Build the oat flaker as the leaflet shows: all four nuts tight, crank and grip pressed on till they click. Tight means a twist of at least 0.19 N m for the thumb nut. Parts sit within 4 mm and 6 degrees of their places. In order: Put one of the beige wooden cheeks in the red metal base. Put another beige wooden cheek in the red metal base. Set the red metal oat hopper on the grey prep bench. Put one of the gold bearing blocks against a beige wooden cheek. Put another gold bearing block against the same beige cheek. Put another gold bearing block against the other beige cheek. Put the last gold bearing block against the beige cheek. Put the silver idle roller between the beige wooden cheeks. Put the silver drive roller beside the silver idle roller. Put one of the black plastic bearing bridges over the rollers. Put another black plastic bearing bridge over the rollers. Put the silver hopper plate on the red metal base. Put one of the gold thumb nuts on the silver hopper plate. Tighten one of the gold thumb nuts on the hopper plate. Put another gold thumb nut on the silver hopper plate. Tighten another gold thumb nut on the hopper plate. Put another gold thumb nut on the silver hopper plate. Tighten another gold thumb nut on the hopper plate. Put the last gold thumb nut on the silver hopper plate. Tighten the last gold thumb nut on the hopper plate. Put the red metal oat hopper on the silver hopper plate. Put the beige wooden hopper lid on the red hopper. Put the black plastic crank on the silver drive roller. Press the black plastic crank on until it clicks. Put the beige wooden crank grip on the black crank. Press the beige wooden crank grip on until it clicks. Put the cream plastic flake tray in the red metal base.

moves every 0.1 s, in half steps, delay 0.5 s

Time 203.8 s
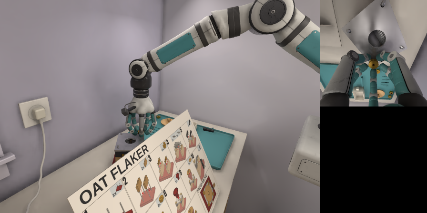C521 R486588410501600500457501590032t500475647i523492646m514519647r486519647l477492646e574481385

R502498501500394500500
R502498501500394500500
R502498499500394500500
R502496499500394500500
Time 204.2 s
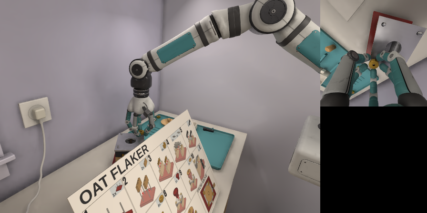C521 R486588410500600500406500533032t500475647i523492646m514519647r486519647l477492646e574481385

R502496499500394500500
R502498501500394500500
R504498501500394500500
R504498501499394502500
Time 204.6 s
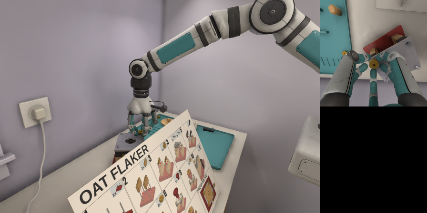C521 R486588410501600500406500466032t500475647i523492646m514519647r486519647l477492646e574481385

R502496499499394502500
R502496499500394500500t500502500i498501500m499499500r501498500l502501500
R502498501500394500500t500505500i496502500m497496500r503496500l504502500
R504498501500396500500t500505500l504502500
